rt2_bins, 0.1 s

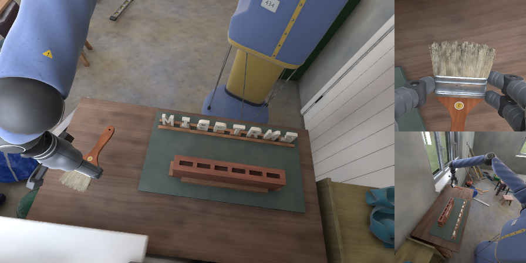R 979 -316 126, -6 0 -100, 9 -100 0, 70, tips 0 -47 176, 15 46 178, -15 46 178. Base. Camera 1011 17 736, -44 -14 -89, -45 89 8

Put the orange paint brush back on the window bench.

0 134 113 114 129 126 140 162 128 128 128 128 128 128 128 128 128 128 128 128
